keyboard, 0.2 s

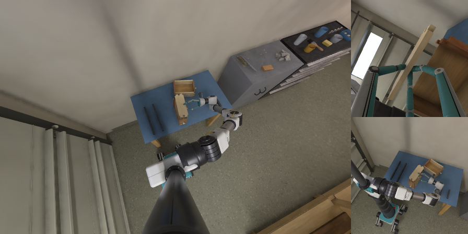R 77 997 503, -97 -6 -23, -5 100 -6, 6, tips 0 -17 199, 5 4 196, -4 4 197. Base. Camera 1223, 0 93 36, 100 0 0

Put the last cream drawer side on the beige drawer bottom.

> a2 f5 w1 i1 q1 l1 z18
